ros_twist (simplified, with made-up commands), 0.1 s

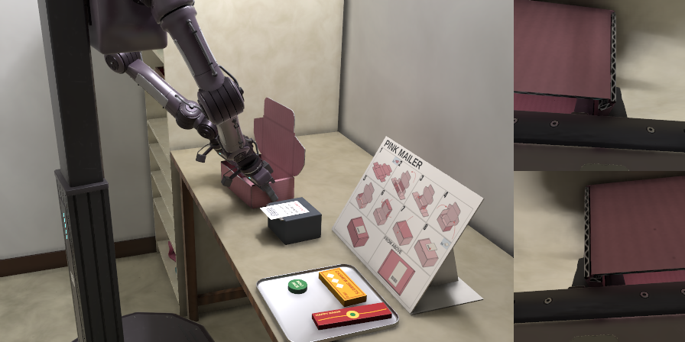R 427 -107 25, 52 0 -85, 0 100 0, 10. L 431 113 28, 53 0 -85, -1 100 0, 10. Base. Camera -398 -1618 827, 42 82 -38, 89 -46 0

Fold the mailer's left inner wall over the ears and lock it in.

right_twist: {linear: {x: 0.000, y: 0.002, z: -0.021}, angular: {x: 0.00, y: 0.00, z: 0.00}}
right_gripper: {position: 0.008}
left_twist: {linear: {x: -0.005, y: -0.008, z: -0.017}, angular: {x: 0.00, y: 0.00, z: 0.00}}
left_gripper: {position: 0.008}
cmd_vel: {linear: {x: 0.000, y: 0.000}, angular: {z: 0.00}}
